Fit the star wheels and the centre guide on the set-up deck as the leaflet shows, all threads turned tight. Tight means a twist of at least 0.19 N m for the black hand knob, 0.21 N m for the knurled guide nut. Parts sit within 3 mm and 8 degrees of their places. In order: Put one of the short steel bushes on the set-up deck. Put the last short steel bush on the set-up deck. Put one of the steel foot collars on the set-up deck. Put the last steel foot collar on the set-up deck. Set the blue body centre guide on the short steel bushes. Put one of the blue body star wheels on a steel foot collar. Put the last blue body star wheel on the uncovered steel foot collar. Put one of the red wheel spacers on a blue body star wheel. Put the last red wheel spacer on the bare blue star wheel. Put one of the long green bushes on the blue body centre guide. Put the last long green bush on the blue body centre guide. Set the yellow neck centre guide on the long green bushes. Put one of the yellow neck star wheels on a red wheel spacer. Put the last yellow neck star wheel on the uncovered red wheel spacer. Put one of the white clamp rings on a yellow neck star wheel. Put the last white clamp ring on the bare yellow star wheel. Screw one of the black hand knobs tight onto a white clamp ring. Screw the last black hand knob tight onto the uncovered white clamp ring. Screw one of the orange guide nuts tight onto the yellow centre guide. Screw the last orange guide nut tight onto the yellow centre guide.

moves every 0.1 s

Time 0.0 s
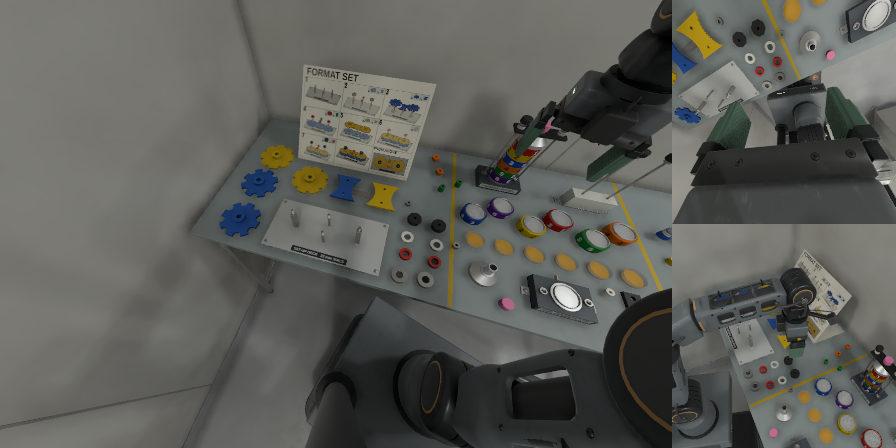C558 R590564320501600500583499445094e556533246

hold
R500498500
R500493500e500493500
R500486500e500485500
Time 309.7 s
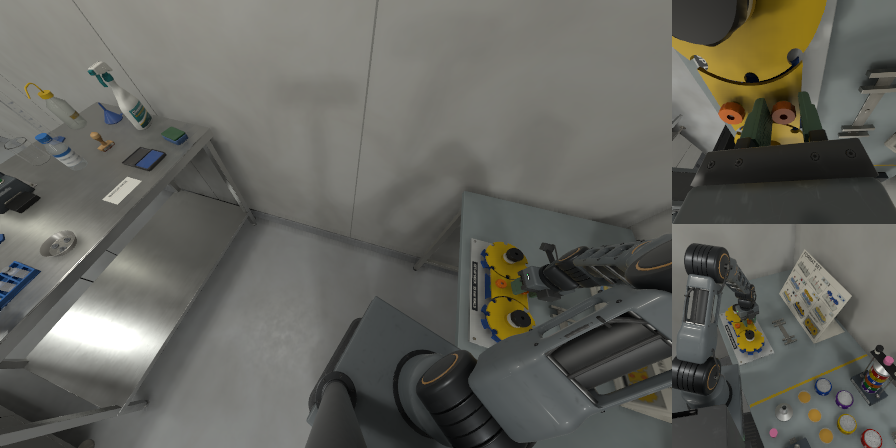C558 R641669296500600500598500480035e597554267

R500500500500437500500
R500500500500437500500
R500500500500438500500
R500500500501438500500
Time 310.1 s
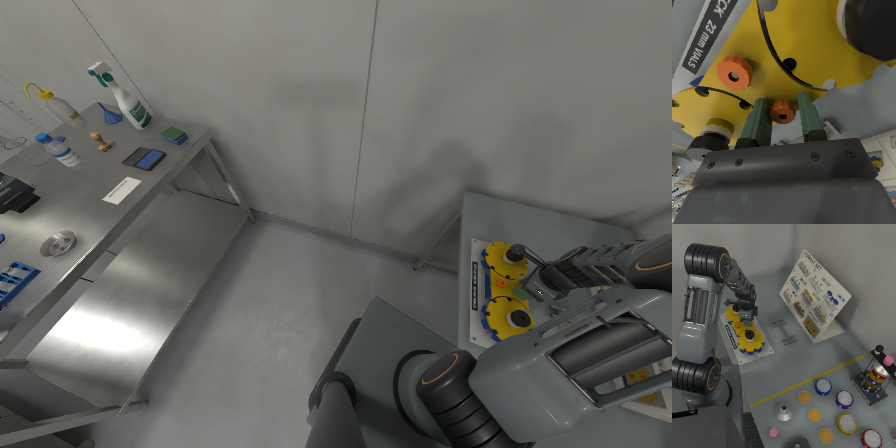C558 R641669296500600500569500573035e597554267

R500500500501438500500
R500500500500438500480
R500500499500437500500
R500500500501445500500
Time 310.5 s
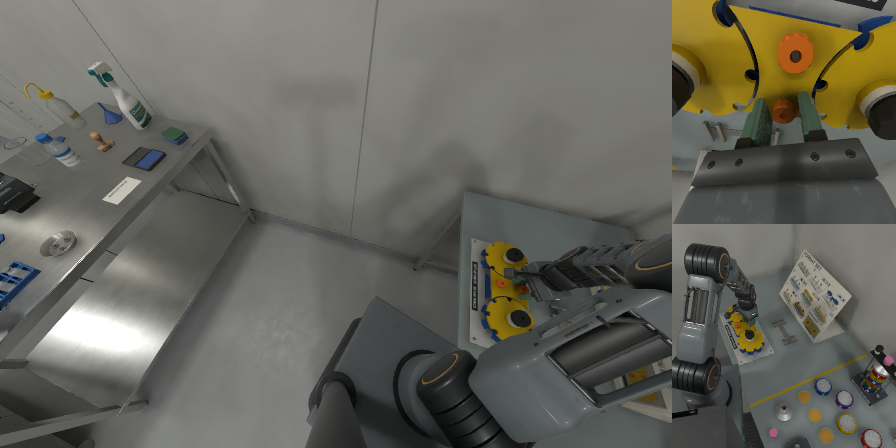C558 R641669296500600500487500599035e597554267

R500500500501488500500
R500500500500533500500
R500500500499557500500
R500500500499562500500
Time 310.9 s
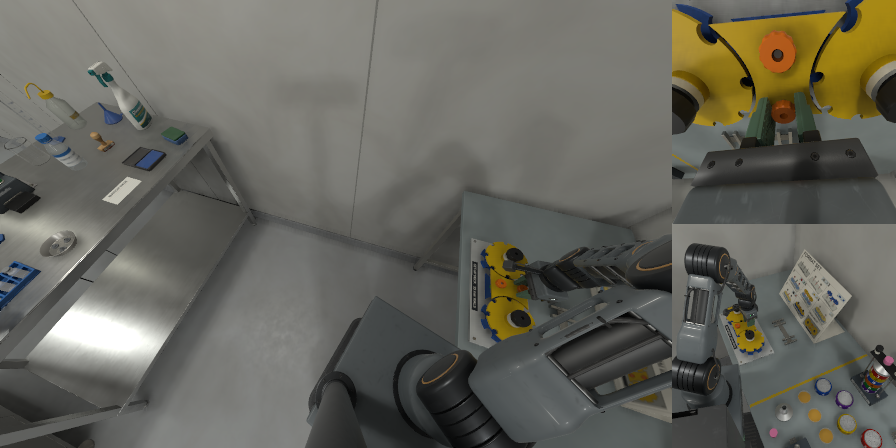C558 R641669296500600500531500595027e597554266

R500500501499562500500
R500499501499562500500
R500499501499562500500
R500499501499563500500
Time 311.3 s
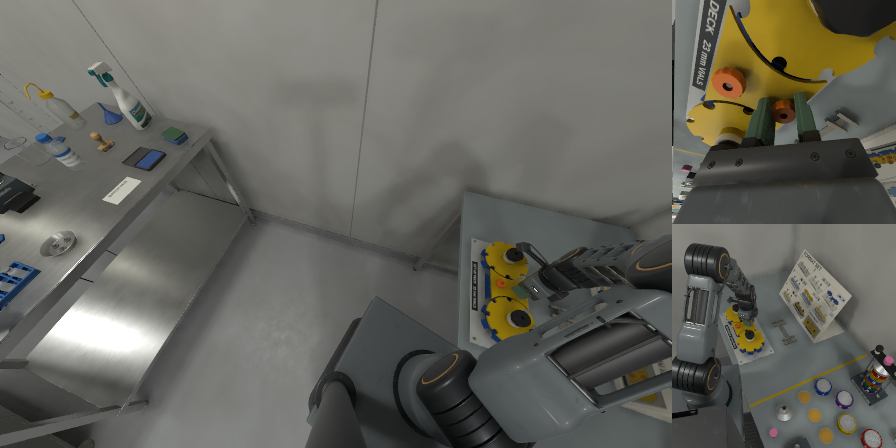C558 R641669296500600500593500536027e597554266

R500499501500562500500
R501499501500562500500
R501499501500563500500
R501499501500563500500
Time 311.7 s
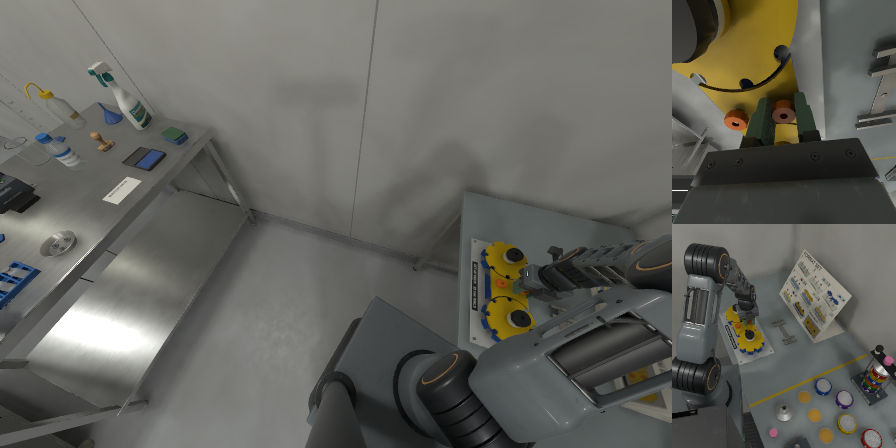C558 R640669296500600500587500450027e597554267

R501499501500563500500
R501499501500563500500
R501499501500562500500
R501499501500562500500
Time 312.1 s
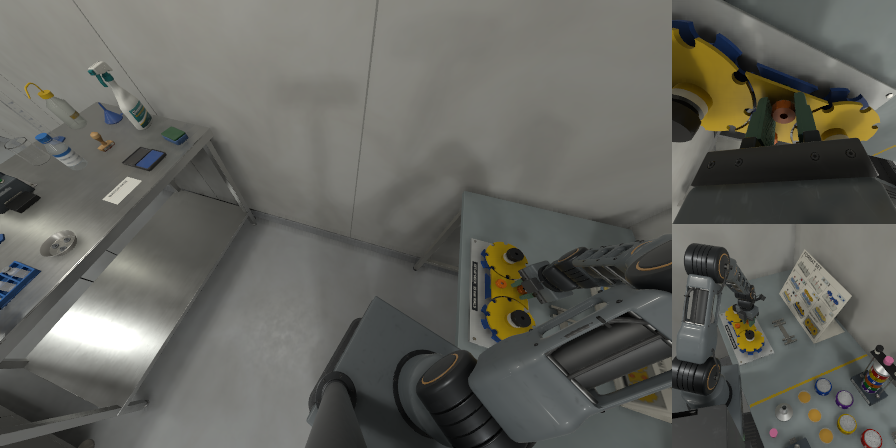C558 R640669296500600500526500403027e597554266

R501499501500562500500
R501499501500563500500
R501499500499562501500
R501499500499562501500
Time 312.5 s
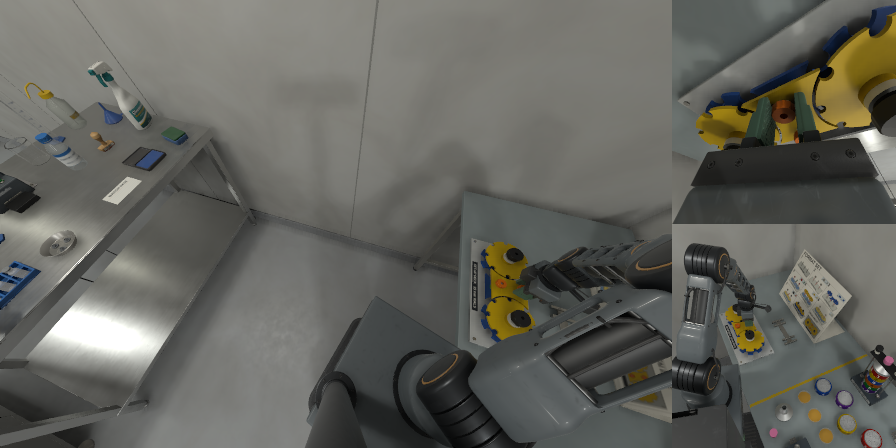C558 R640669296500600500433500426027e597554266

R501499500500563500500
R501499500500563500500
R501499500499562500500
R501499500499562500510
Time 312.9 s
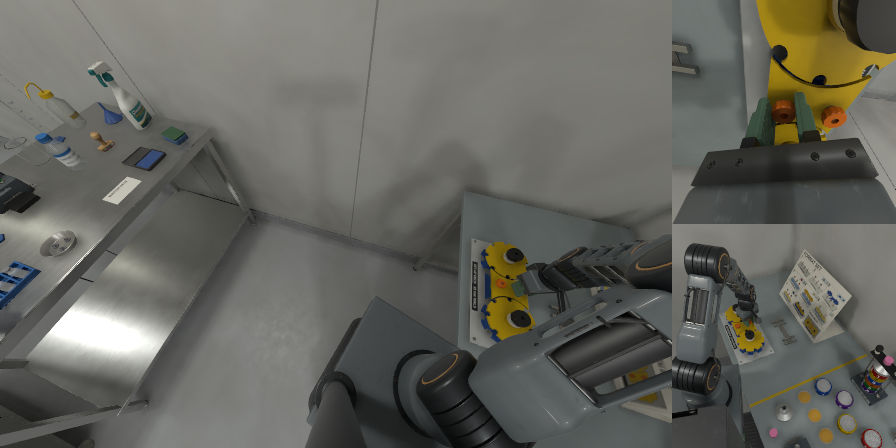C558 R641669296500600500400500495027e597554266

R501499500499563500508
R501499500500555500500
R500499500500513500500
R500499500500467500500
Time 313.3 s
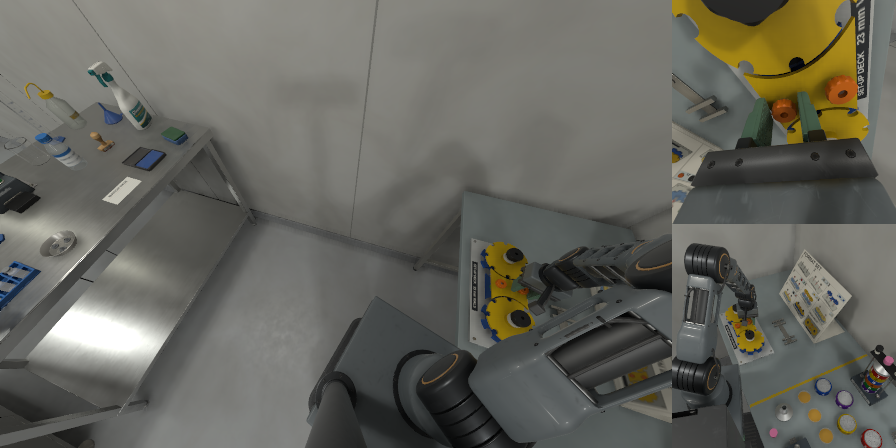C558 R641669296500600500416500555033e597554266

R500500500500442500500
R500500500500437500500
R500500500500438500500
R499500500501439500500
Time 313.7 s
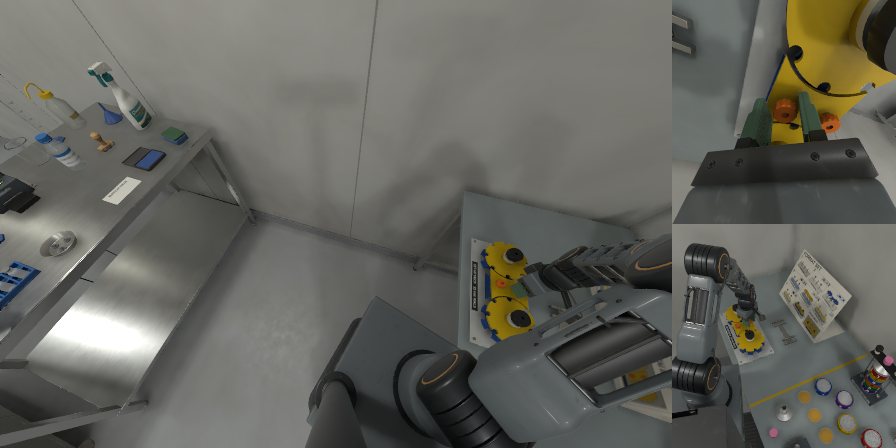C558 R641669296500600500407500463035e597554267

R500500500501438500500
R500500499500437500500
R500500500500437500500
R500500500500438500500
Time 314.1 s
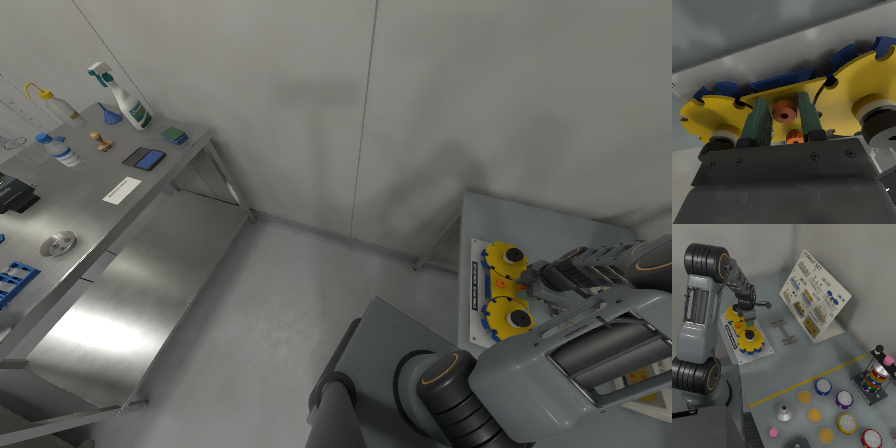C558 R641669296500600500461500408035e597554266

R500500500500438500500
R500500500500437500500
R500500500500438500500
R500500500500438500500
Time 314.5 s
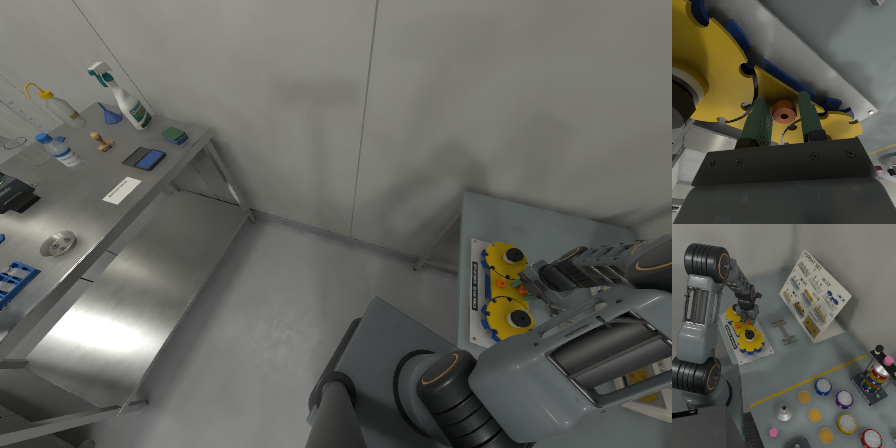C558 R641669296500600500556500417035e597554266

R500500500500438500500
R500500500500438500500
R500500500500438500500
R500500500500438500500
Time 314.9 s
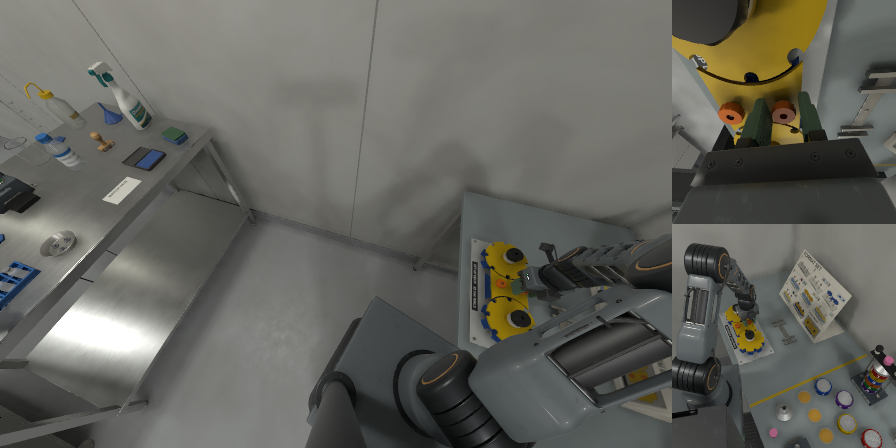C558 R641669296500600500600500492035e597554267

R500500500500438500500
R500500500500438500500
R500500500501438501500
R500499500501438501500
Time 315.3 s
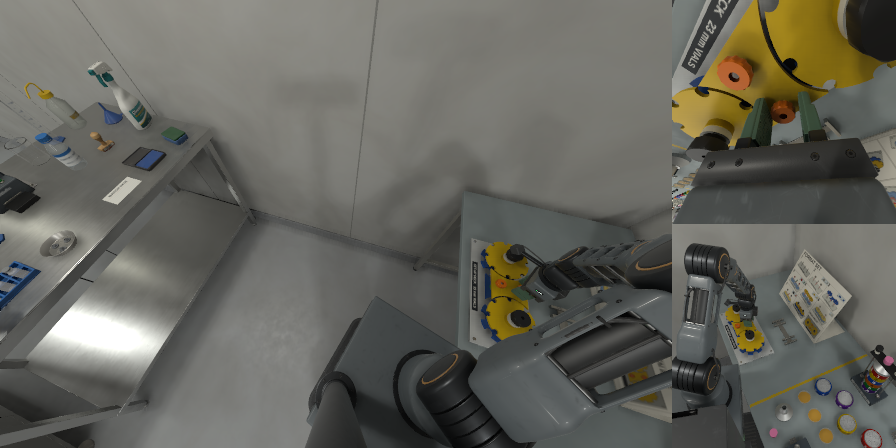C558 R641669296500600500569500572035e597554267

R500499500500438500500
R500500500500438499480
R500500500501437500500
R500500500501442500500
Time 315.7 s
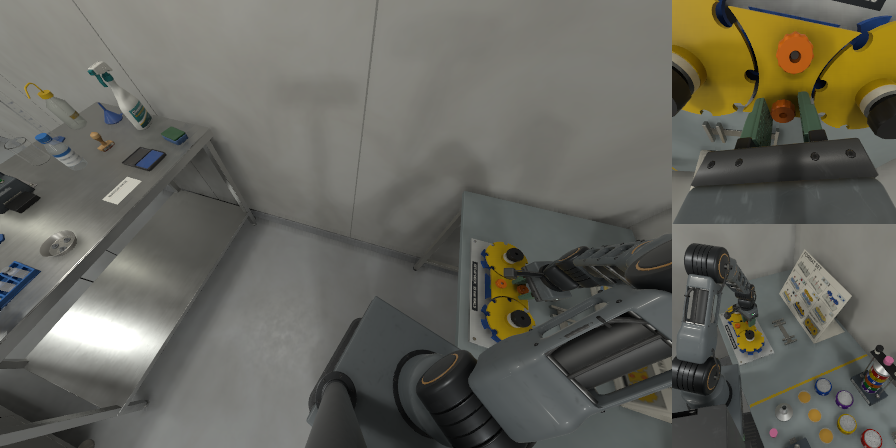C558 R641669296500600500498500600035e597554266

R500500500500463500500
R500500500500485500500
hold
hold
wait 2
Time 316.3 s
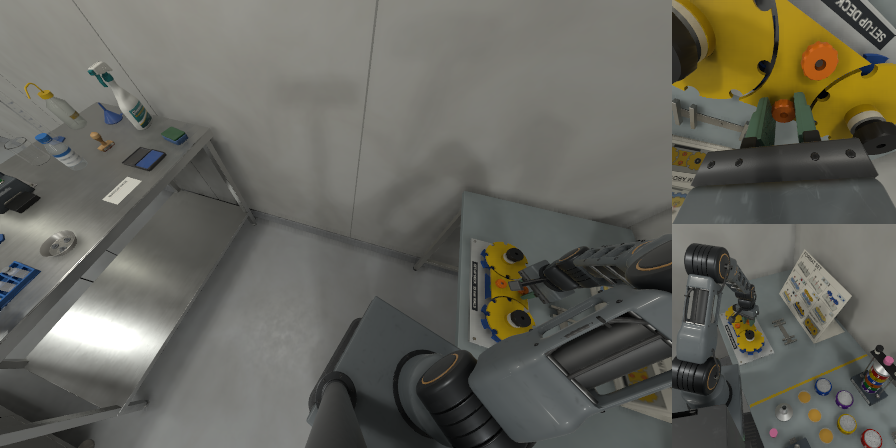C558 R641669296500600500465500594026e597554266

R500500500500525500500
R500500500500549500500
R500500500500562500500
R500500500499562500500
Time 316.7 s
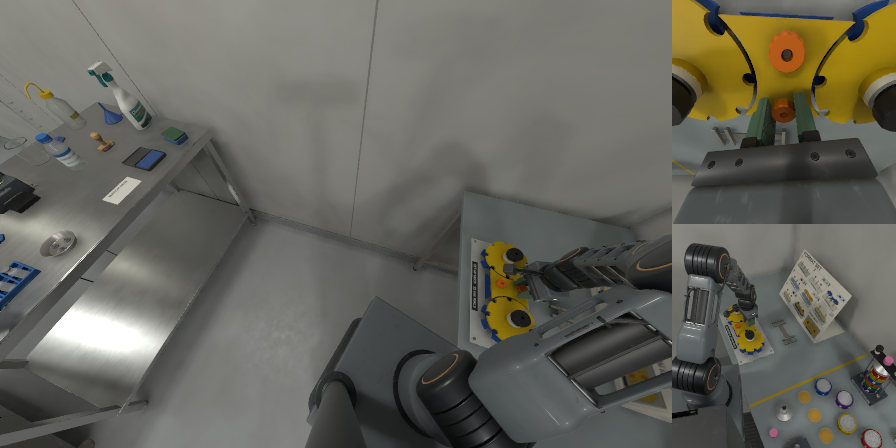C558 R641669296500600500509500600026e597554266

R500500501499562500500
R500500501499562500500
R500500501499563500500
R500500501499563500500
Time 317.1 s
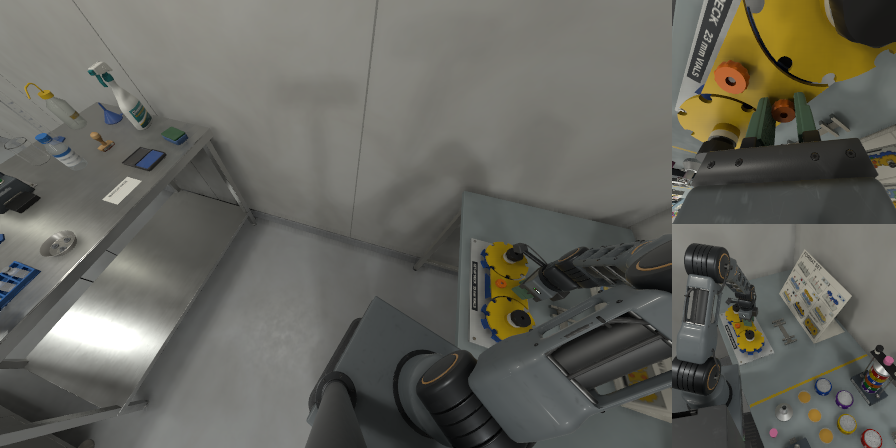C558 R641669296500600500583500556026e597554267

R500500501500562500500
R501500501500562500500
R501500501500562500500
R501500501500562500500
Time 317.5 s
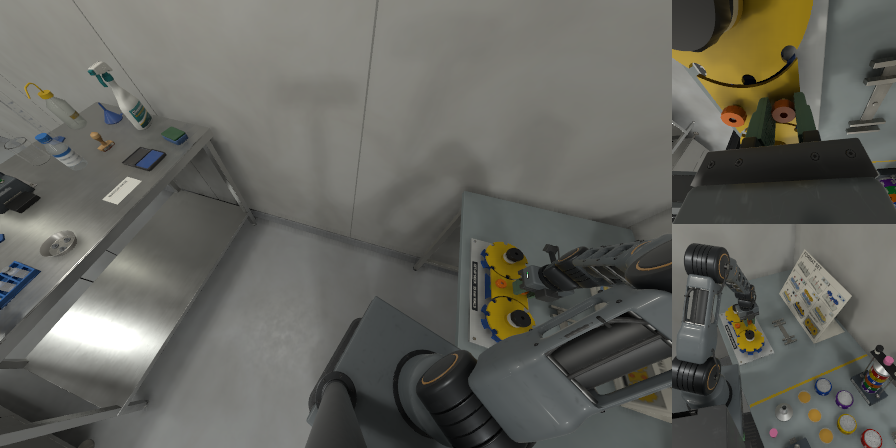C558 R641669296500600500592500460026e597554267

R501500501500563500500
R501500501500563500500
R501500501500563500500
R501500501500563500500
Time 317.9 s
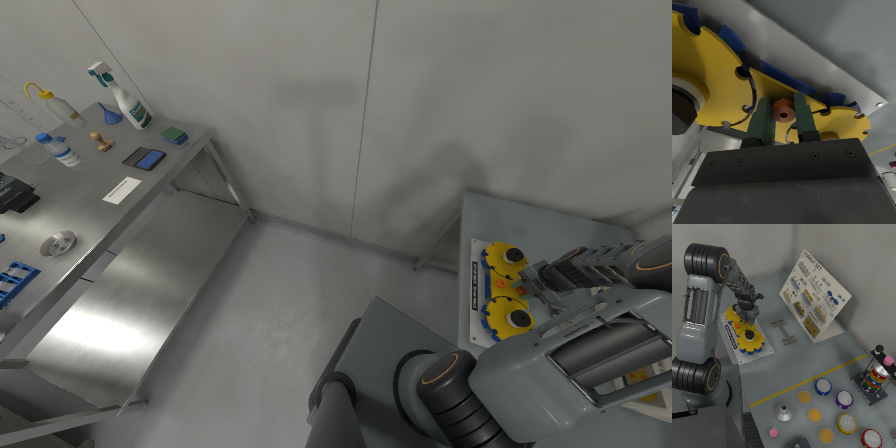C558 R640669296500600500527500404026e597554267

R501499501500563500500
R501499501499562500500
R501499500499563500500
R501499500500562500500
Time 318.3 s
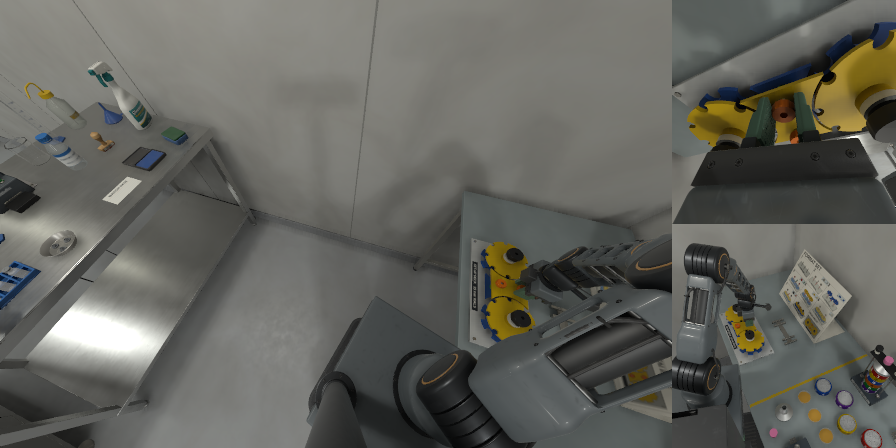C558 R640669296500600500442500419026e597554267

R501499500500563500500
R501499500500563500500
R501499500500562500500
R501499500500562500510
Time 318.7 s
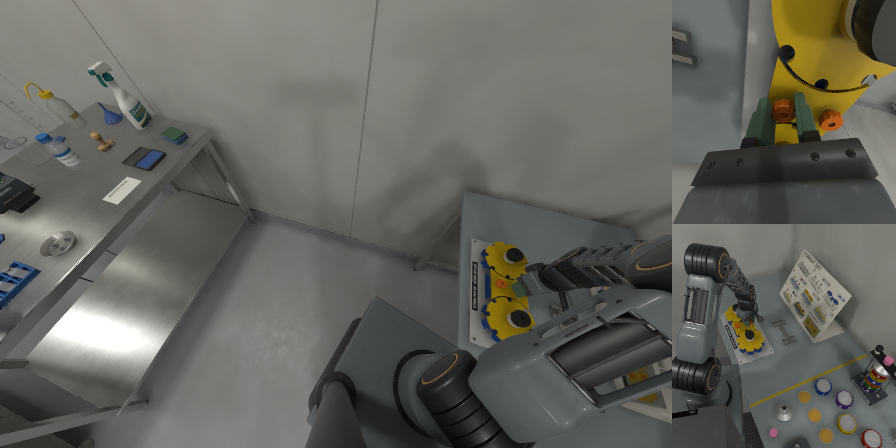C558 R641669296500600500401500484026e597554266

R501499500500563501509
R501499500500554501500
R500499500500513500500
R500499500500468500500
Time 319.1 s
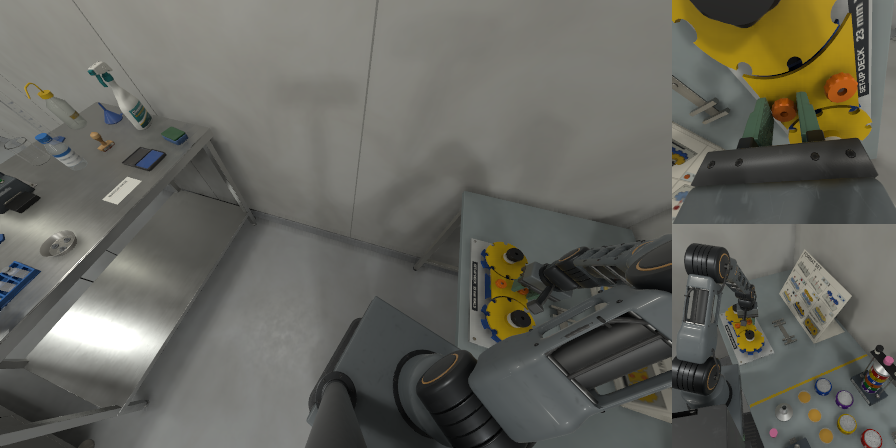C558 R641669296500600500416500554035e597554266

R499500500500443500500
R500500500500438500500
R500500500500437500500
R500500500500437500500
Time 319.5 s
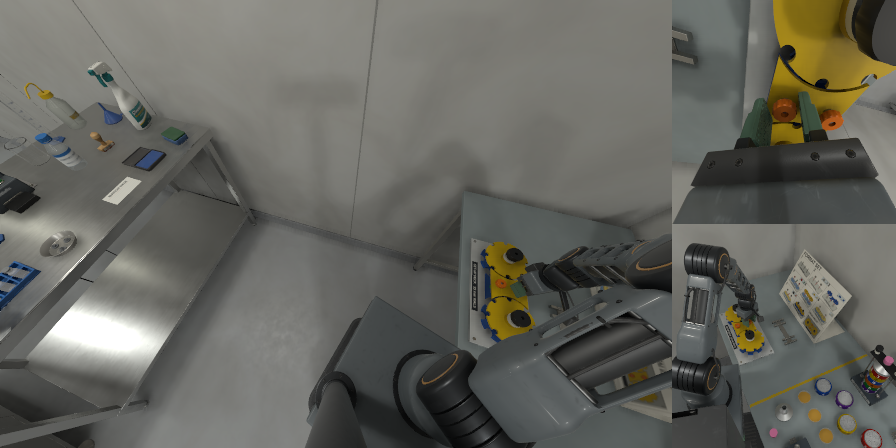C558 R641669296500600500404500473035e597554266

R500500500500438500500
R500500500500438500500
R500500500501438501500
R500500500501438501500
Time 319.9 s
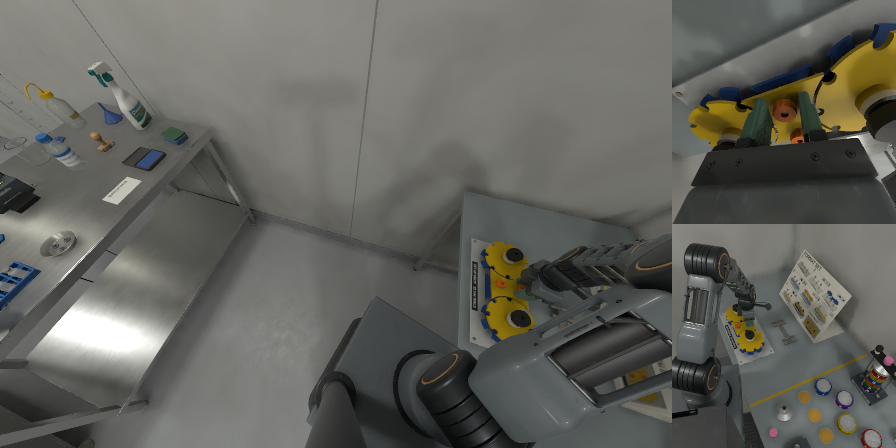C558 R641669296500600500461500408035e597554266

R500500500500439500500
R500500500500438499500
R500500500500437500500
R500500500500437500500
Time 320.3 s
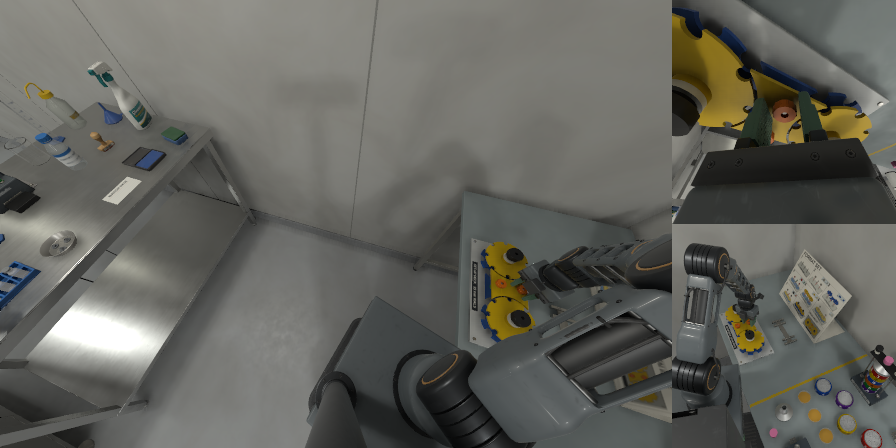C558 R641669296500600500546500411035e597554266

R500500500500437500500
R500500500501438500500
R500500500501438500500
R500500500500438500500
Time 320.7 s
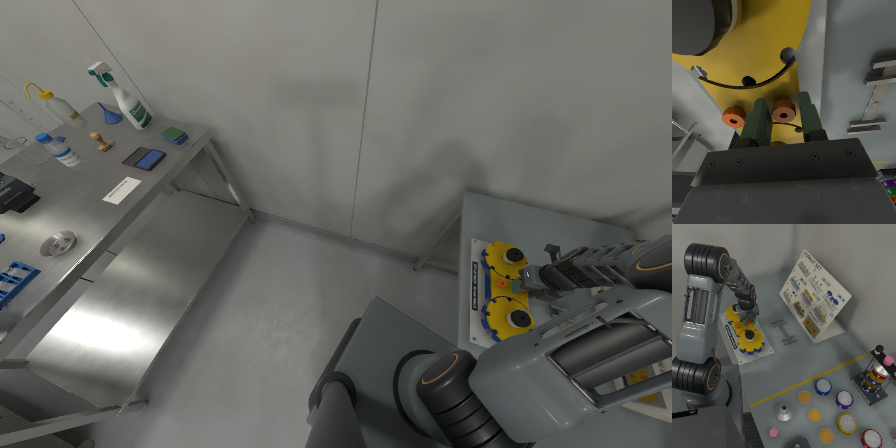C558 R641669296500600500598500480035e597554266

R500500500500437500500
R500500500500437500500
R500500499500438500500
R500500500500438500500
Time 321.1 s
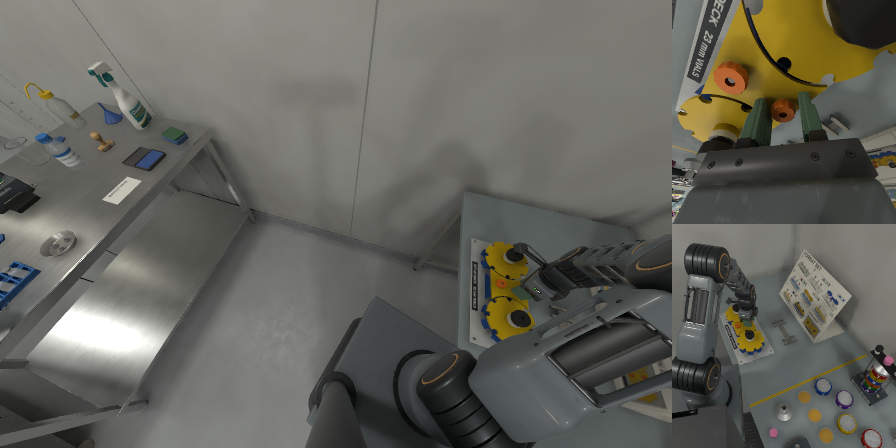C558 R641669296500600500577500564035e597554267

R500500500501437500500
R500500500501437500480
R500500500500438500500
R500500500500446500500
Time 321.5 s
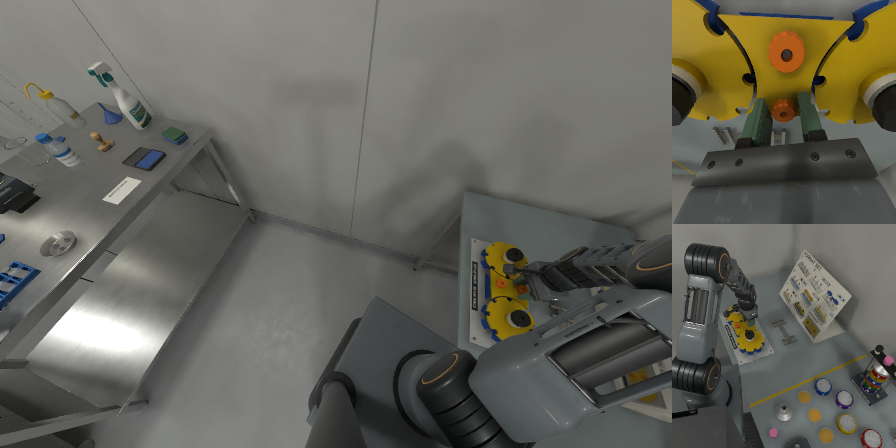C558 R641669296500600500498500600030e597554267

R500500500500487500500
R501500500500532500500
R501500500500556500500
R500500500500561500500
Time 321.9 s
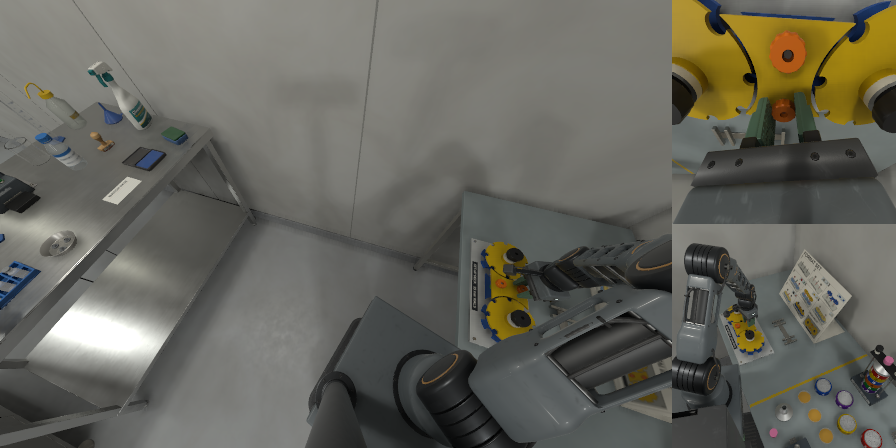C558 R641669296500600500519500598027e597554266

R500500501500561500500
R500500501499561500500
R501500501499561500500
R501500501499562500500
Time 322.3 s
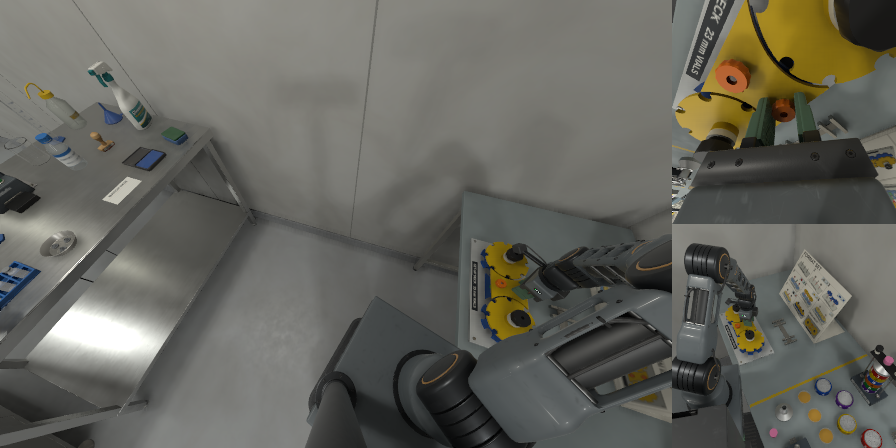C558 R641669296500600500587500549027e597554267

R501500501500562500500
R501500501500561500500
R501500501500561500500
R501500501499561500500
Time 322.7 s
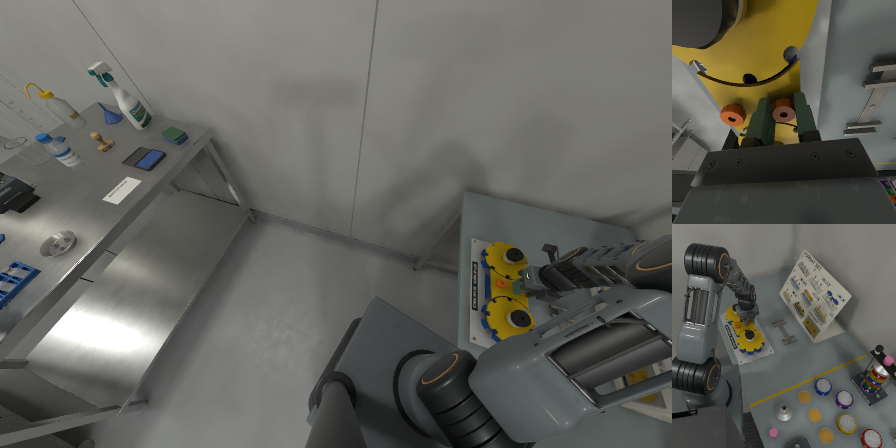C558 R641669296500600500593500464027e597554267

R501500501499562500500
R501500501500561500500
R501499501500561500500
R501499501500561500500
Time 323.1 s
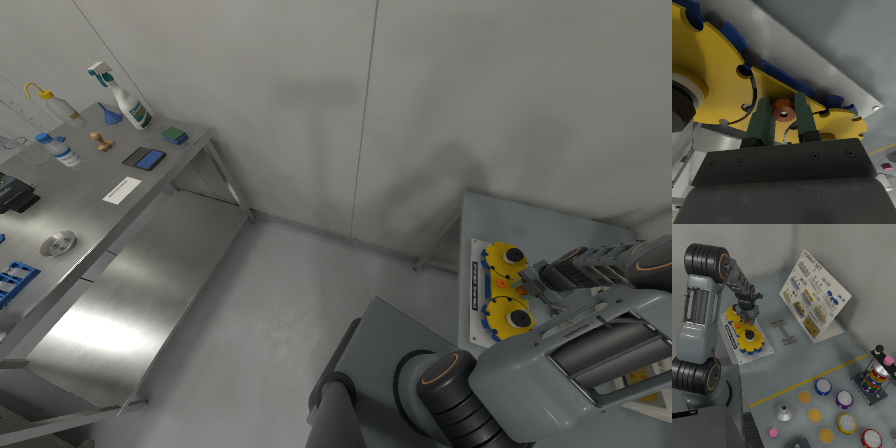C558 R640669296500600500531500405027e597554267

R501499501500561500500
R501499501499562500500
R501499500499562500500
R500500501500558500500
